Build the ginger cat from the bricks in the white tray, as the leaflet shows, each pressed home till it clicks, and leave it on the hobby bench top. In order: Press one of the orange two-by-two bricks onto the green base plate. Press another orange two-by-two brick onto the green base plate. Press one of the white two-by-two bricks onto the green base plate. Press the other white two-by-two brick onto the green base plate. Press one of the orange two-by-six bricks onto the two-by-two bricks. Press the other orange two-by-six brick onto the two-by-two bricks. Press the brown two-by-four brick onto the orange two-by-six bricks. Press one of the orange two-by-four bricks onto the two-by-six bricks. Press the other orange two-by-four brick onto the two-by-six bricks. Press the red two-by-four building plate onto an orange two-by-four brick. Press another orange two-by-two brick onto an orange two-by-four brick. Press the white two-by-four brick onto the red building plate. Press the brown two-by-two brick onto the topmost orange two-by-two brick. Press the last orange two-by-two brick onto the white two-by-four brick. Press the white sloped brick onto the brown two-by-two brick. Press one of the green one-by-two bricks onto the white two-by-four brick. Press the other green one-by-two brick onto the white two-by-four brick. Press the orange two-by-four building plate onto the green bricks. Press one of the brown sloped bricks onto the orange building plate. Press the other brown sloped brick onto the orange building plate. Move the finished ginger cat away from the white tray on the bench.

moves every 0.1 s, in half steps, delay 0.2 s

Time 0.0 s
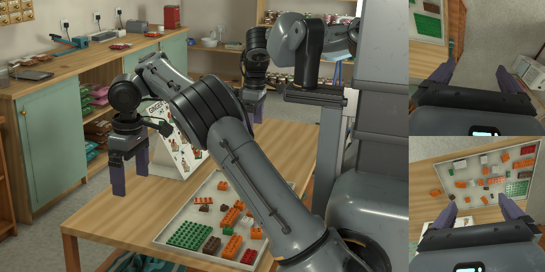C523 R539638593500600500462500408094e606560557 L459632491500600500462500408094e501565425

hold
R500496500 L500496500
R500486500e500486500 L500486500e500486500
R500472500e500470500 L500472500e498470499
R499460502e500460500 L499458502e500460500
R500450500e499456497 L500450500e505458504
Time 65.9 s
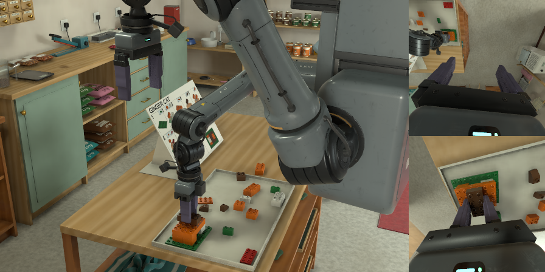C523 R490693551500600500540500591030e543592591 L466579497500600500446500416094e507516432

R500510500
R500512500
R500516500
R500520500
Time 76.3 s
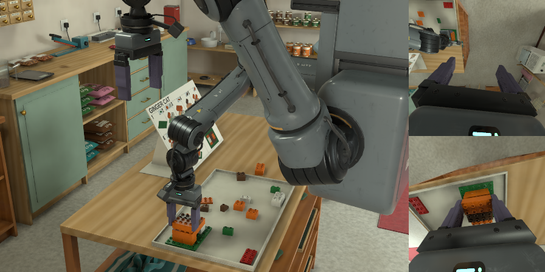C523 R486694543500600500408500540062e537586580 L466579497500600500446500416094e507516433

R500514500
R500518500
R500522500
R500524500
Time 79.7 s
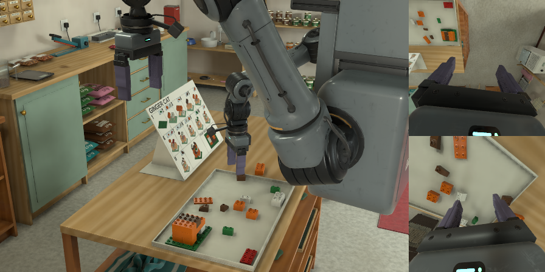C523 R534685625500600499480500598070e597580627 L466579497500600500446500416094e507516433

R563504608502534498500
R561518608502534500500e544526505
R559536604500534500500
R552554586500530500500
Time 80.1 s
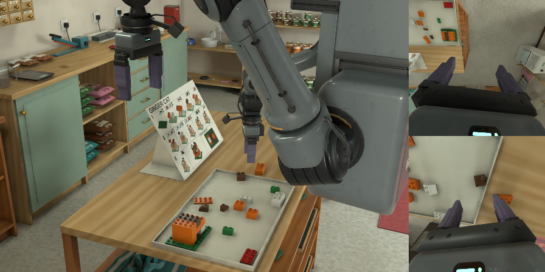C523 R548687649500600500507500600070e610584629 L466579497500600500446500416094e507516433

R537562565502522500500
R522550538502512500500
R509532518502506500500
R501514506
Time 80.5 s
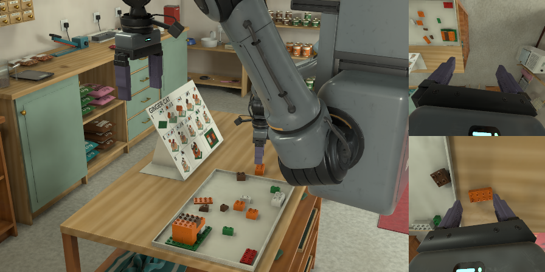C523 R555698661500600500521500598070e610591629 L466579497500600500446500416094e507516433

R500504500500500500500
hold
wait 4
R500508500
R500516500
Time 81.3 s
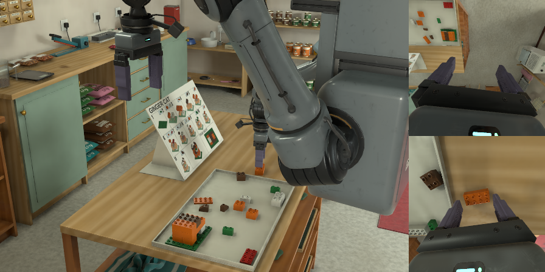C523 R555700662500600500522500598070e609592629 L466579497500600500446500416094e507516433

R498526498
R500532500
R500530500
R500520500
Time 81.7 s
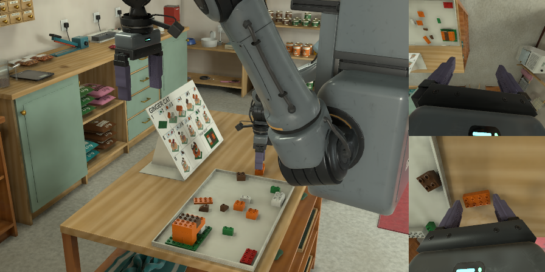C523 R555705662500600500522500598070e607594629 L466579497500600500446500416094e507516433

hold
hold
R500500500500500500460
R500500500500500500460
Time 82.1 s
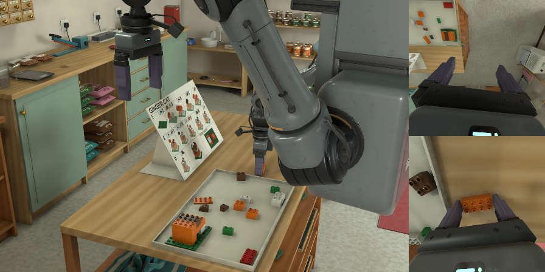C523 R555708662500600500522500598070e607596628 L466579497500600500446500416094e507516433

R500500500500500500460
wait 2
R500500500500500500460
R500500500500500500490
R500500500500500500490
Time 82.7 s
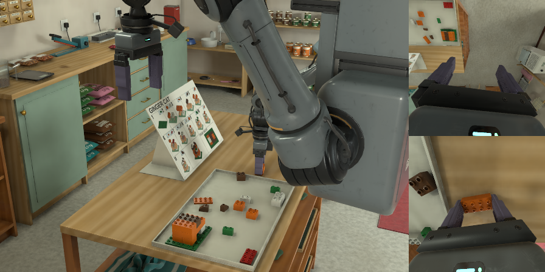C523 R555708662500600500522500598062e607596628 L466579497500600500446500416094e507516433

R500500500500500500490
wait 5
R500486500
R498466498
R493438491500504500500
R486420477500512500500
R472426453500526500500
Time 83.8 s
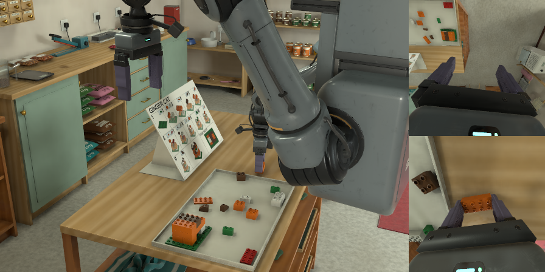C523 R555702661500600500522500598062e610592629 L466579497500600500446500416094e507516433

R456446425498536498500e496474501
R443470405498544498500
R436490398500550500500
R437502392500554500500
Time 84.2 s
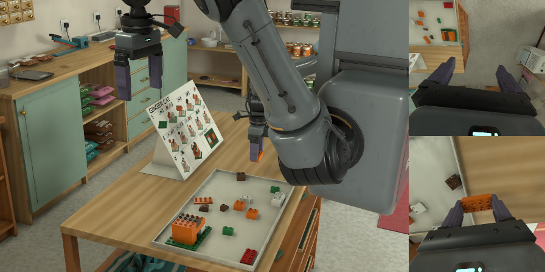C523 R547688649500600500543500590062e610587629 L466579497500600500446500416094e507516432

R435500391498554500500
R435500393498554500500e437508491
R437500394500554500500e431508486
R437500394500554500500e426510481
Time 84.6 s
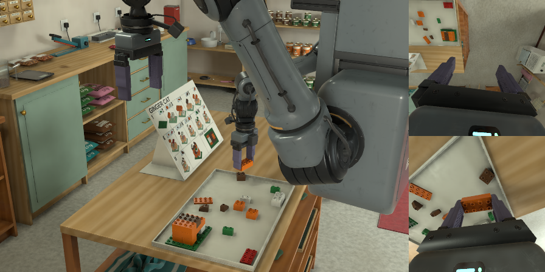C523 R533687625500600500575500566062e598589627 L466579497500600500446500416094e507516433

R437500392500554500500e423512475
R435500393500552500500e420514468
R435500391498552500500e411500460
R435500393498554500500e413494453
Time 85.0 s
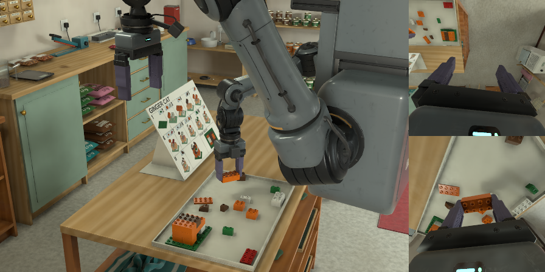C523 R517687598500600500597500526062e581592622 L466579497500600500446500416094e507515432

R437500394500554500500e410498446
R437500394500554500500e412488436
R440500398500552500500e417484431
R448496416500542502500e437494440
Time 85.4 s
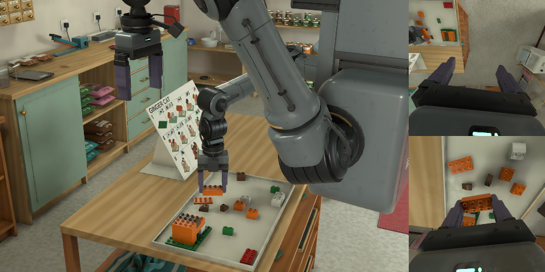C523 R505688577500600500600500490062e560590609 L466580497500600500446500416094e507516433

R463500435500532500500e456508452 Le498500498
R478502464500520500500e473502471
R491500484500508500500e486494487
hold
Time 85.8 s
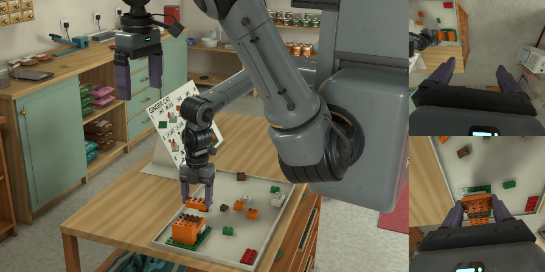C523 R494688560500600500592499461062e549590599 L466580497500600500446500416094e507516432

hold
hold
hold
hold
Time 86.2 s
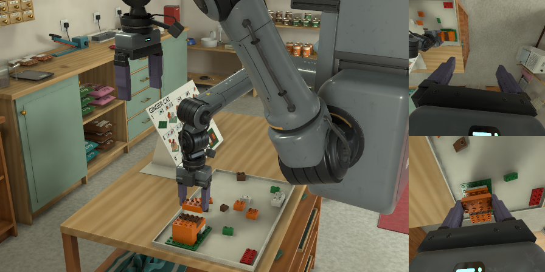C523 R494687559500600500592500460062e549589598 L466579497500600500446500416094e507516432

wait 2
R500510500
R500520498
R499524496
R497520495
R498516498
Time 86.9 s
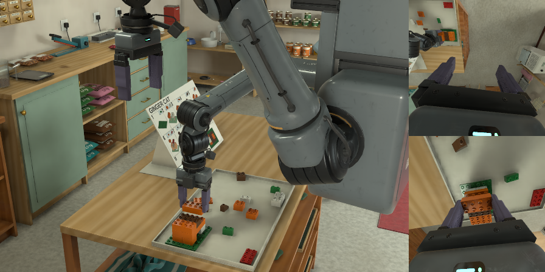C523 R494691559500600500592500460062e548591597 L466579497500600500446500416094e507516432

R500512500
R500510500
R500508500
R500508500
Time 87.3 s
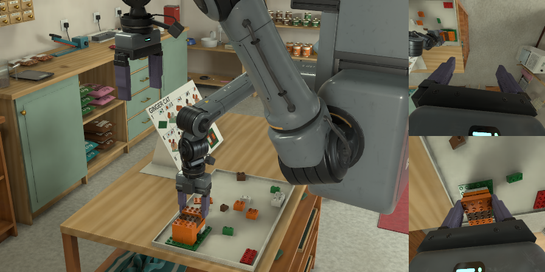C523 R494694559500600500592500460062e548593597 L466579497500600500446500416094e507516432

R500510500
R500514500
R500518500
R500522500
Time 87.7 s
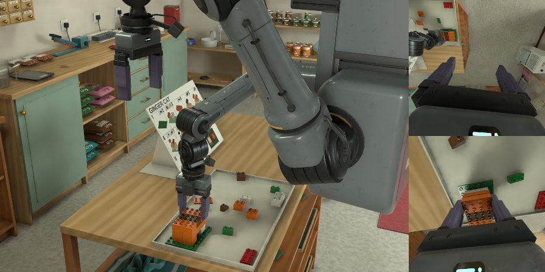C523 R493694559500600500592499460062e548594596 L466579497500600500446500416094e507516432

R500524500
R502522500
hold
hold
R500512500
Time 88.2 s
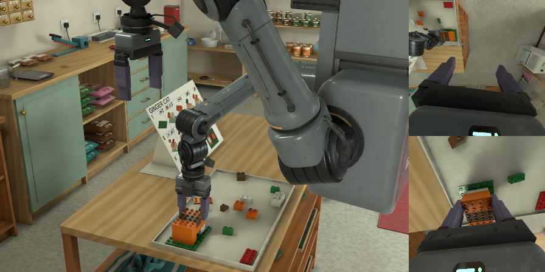C523 R493695559500600500592499460062e548594596 L466579497500600500446500416094e507516432

R500502500500500500510
R500500500500500500508
hold
hold
hold
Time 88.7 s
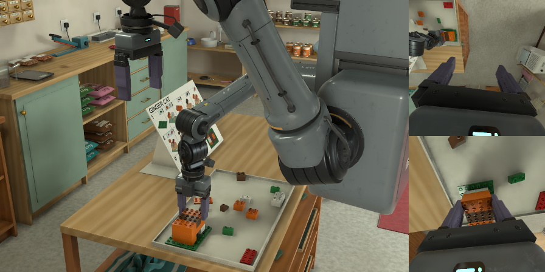C523 R493695559500600500592500460070e548594596 L466579497500600500446500416094e507516432

hold
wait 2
R500488500
R500472500
R507456495500492502500
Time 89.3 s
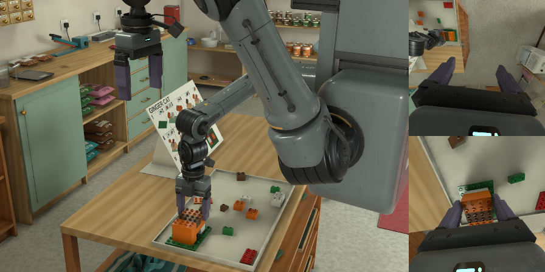C523 R493694559501600500592499460070e548594596 L466579497500600500446500416094e507516432

R517450487500482500500e506458511
R530464477500466500500
R541484462500452500495
R555496453500438498500
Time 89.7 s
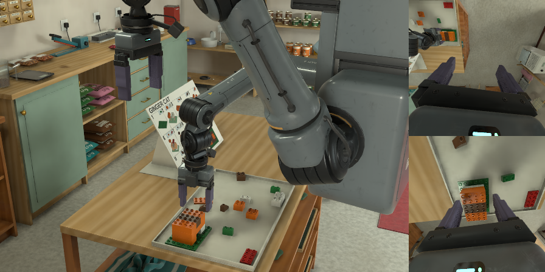C523 R497685556500600500597500474070e549587599 L466579497500600500446500416094e507516432

R562498446500428500500
R566500444500424500500
R566502444500424500500
R566504444500424500500e487484482
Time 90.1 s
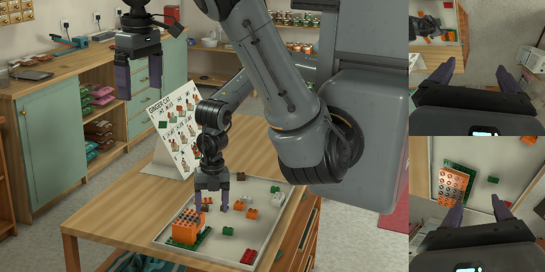C523 R510684544500600500597500526065e549584598 L466579497500600500446500416094e507516432

R566510446500424500500
R562524446500428498500
R557540449500434498500
R546552459498446500500
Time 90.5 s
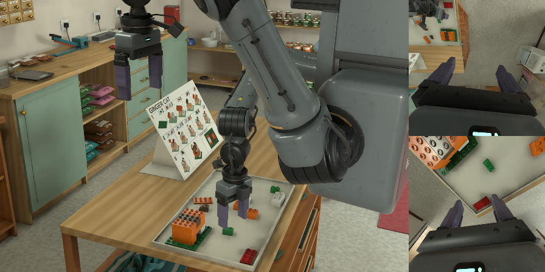C523 R525687532500600500566500575065e545583593 L466579497500600500446500416094e507516432

R533556473498462500500
R519544485500480500500
R507528493500492500500
R502514500
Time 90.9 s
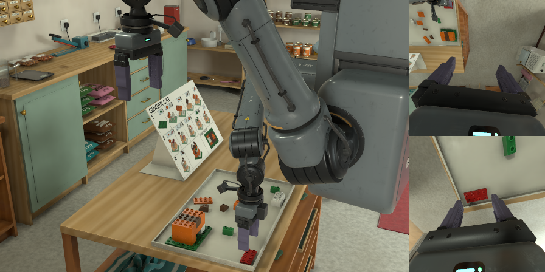C523 R532698526500600500541500591065e542590588 L466579497500600500446500416094e507516432

hold
hold
hold
hold
hold
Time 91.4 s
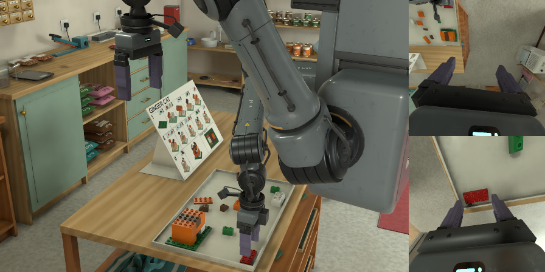C523 R533700526500600500540500592065e541592588 L466579497500600500446500416094e507516432

hold
R500506500
R500512500500498500500
R500522500
R500530500
R500526500e497510495
R500516500e497506493
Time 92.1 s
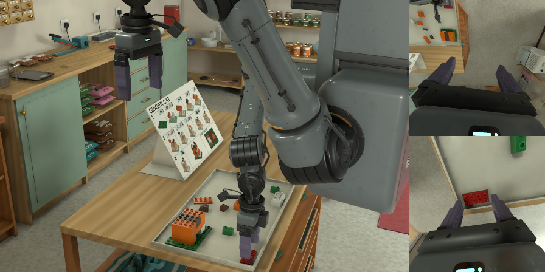C523 R533703526500600500539500592065e541595587 L466579497500600500446500416094e507516432

hold
R500502498
R500500500500500500460
R500500500500500500460
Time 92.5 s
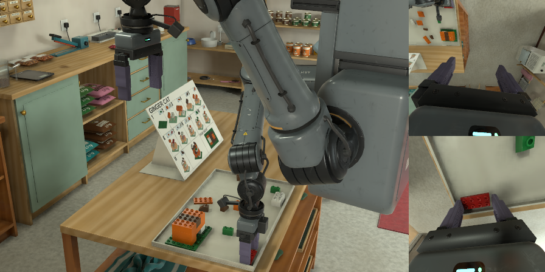C523 R533707526500600500539500592065e541596586 L466579497500600500446500416094e507516432

R500500500500500500460
R500500500500500500460
R500500500500500500490
R500500500500500500490
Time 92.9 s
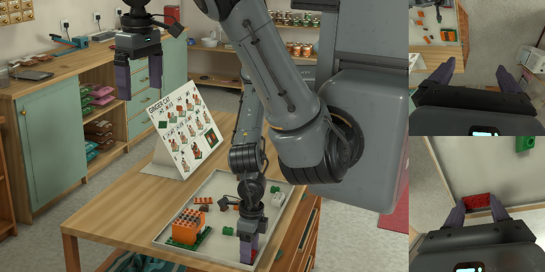C523 R533707526500600500539500592056e541596586 L466579497500600500446500416094e507516432

R500500500500500500490
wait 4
R493486505500508500500
R483466513500520500500
R467440529500538500500
R455420539500552500500
R443424549500566500500
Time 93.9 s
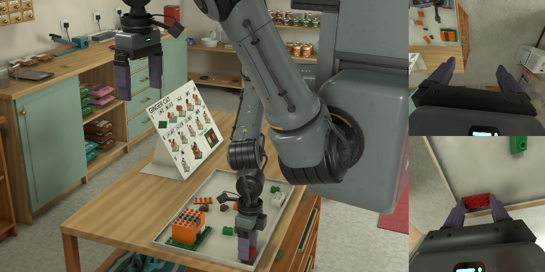C523 R529699529500600500553500585056e543591590 L466579497500600500446500416094e507516432

R434442554500576500500e525466533
R429466557500580500500e517486519
R429486557500580500500e512502514
R431500557500580500500e508512512
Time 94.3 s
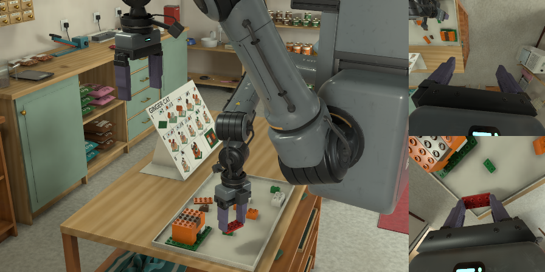C523 R515686540500600500590500544056e548584597 L466579497500600500446500416094e507516432

R431500557500580500500e503514505
R436500552500574500500
R443500547502564500500
R460502534502546500500
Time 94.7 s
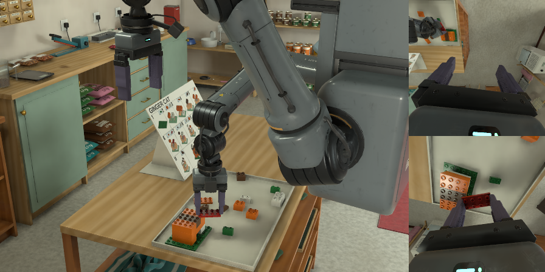C523 R500686553500600499599500485056e549587598 L466579497500600500446500416094e507516433

R474502522500530500500
R488508512500516500500
R495514503
hold
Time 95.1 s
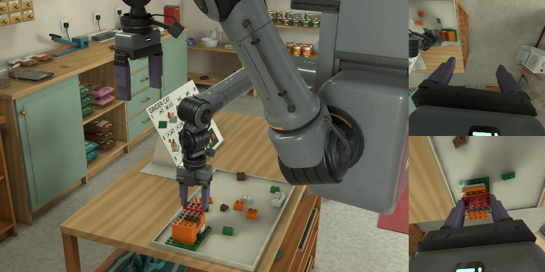C523 R493686558500600500592500460056e548589597 L466579497500600500446500416094e507516433

hold
R500500500
hold
hold
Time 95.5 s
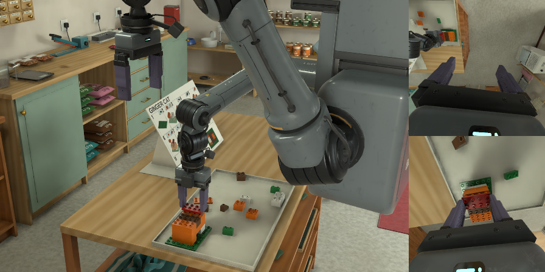C523 R493688558500600500591500460056e548590597 L466579497500600500446500416094e507516433

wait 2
R500504500
R500510500
R500510500
R500508500
R500508500
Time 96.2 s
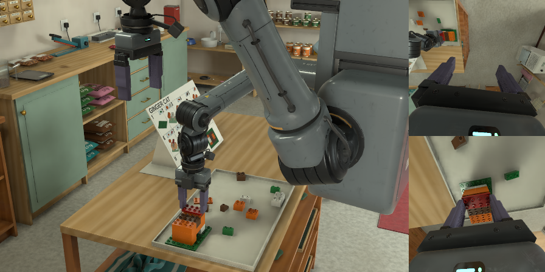C523 R493689558500600500591500460056e548591597 L466579497500600500446500416094e507516433

R500510500
R500516500
R500520500
R502524500
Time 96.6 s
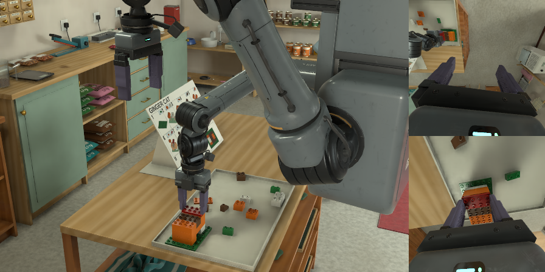C523 R493690558501600500592499460056e548591597 L466579497500600500446500416094e507516432

R502524500
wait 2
R500512500
R500502500500500500510
R500500500500500500508
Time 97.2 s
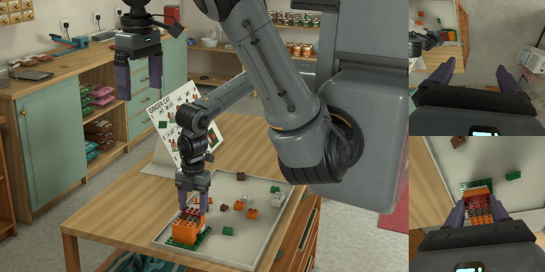C523 R493691558500600500592500460056e548592597 L466579497500600500446500416094e507516432

hold
hold
hold
hold
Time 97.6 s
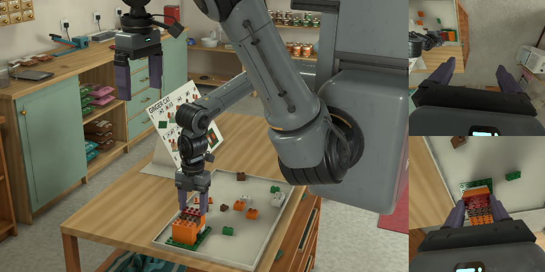C523 R493691558500600500592500460066e548592597 L466579497500600500446500416094e507516433

hold
hold
R504488501
R511474504
R528466515e523474530
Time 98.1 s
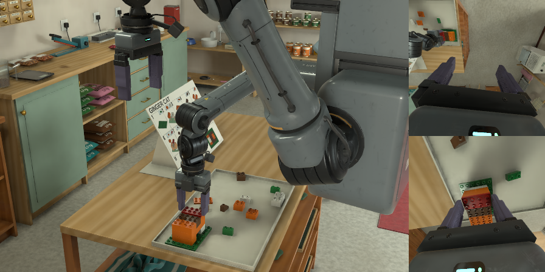C523 R493690558500600500592500460064e548591597 L466579497500600500446500416094e507516433

R549466523500500500475e534460536
R575478533e554466554
R593492540
R602506544500500500500
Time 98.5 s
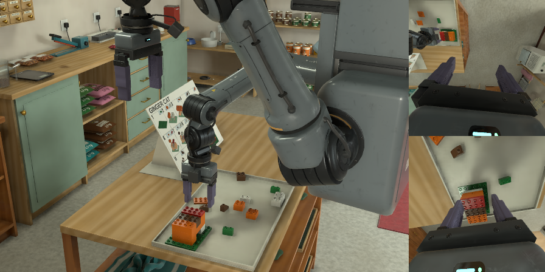C523 R501683562500600500592500460064e556585606 L466579497500600500446500416094e507516433

R602516544
R600534544
R596550541e576520542
R580558532
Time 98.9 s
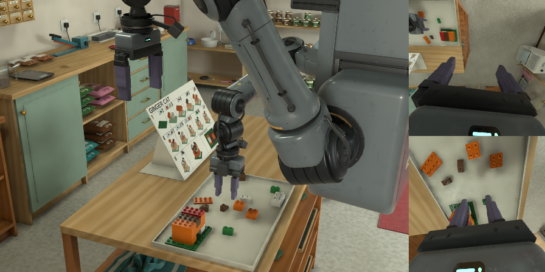C523 R524685572499600500592501460039e574587619 L466579497500600500446500416094e507516432

R555556524
R530542513
R513526506
R504512503
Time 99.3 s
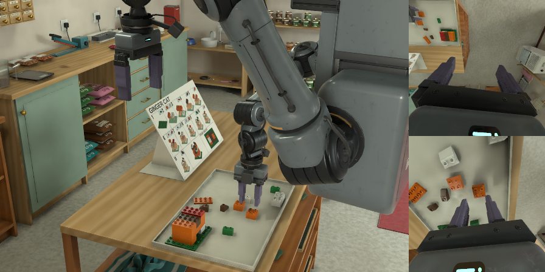C523 R539697578500600500592500460039e585592623 L466579497500600500446500416094e507516432

hold
hold
hold
hold
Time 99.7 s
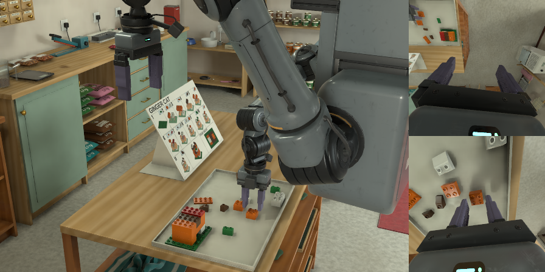C523 R540700579500600500592500460039e585593624 L466579497500600500446500416094e507516432

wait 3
R500506500
R498514500
R498522500
R500526500
R502524500
R500516500
